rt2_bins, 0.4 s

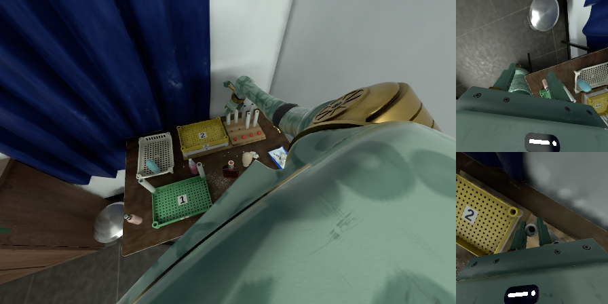R 529 -534 113, 42 10 -90, 23 -97 0, 21. L 512 328 278, 8 -4 -100, 48 -87 7, 63. Base. Head -47 57. Camera 86 -52 703, 37 -40 -84, -74 -68 0

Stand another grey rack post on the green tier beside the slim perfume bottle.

0 128 128 141 128 128 132 254 128 128 128 128 128 128 108 128 128 128 128 128
